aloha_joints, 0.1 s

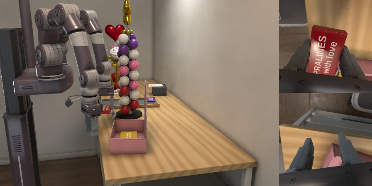R joints 56 7 66 87 -1 20 -75, 235 -445 138, 0 0 -100, -34 94 0, 50. L joints -45 43 18 104 0 14 -56, 321 -74 117, 1 -1 -100, 98 -19 1, 57. Torso joints 788. Base. Camera 229 -1518 572, 19 95 -25, 98 -19 -1
[-0.788, 0.749, 0.318, 1.821, -0.003, 0.238, -0.971, 0.61, 0.969, 0.119, 1.148, 1.517, -0.009, 0.352, -1.310, 0.53, 0.788, 0.000, 0.000, 0.000]

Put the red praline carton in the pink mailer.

[-0.830, 0.868, 0.238, 1.618, 0.005, 0.385, -0.942, 0.57, 0.970, 0.120, 1.148, 1.517, -0.007, 0.353, -1.313, 0.53, 0.788, 0.000, 0.000, 0.000]
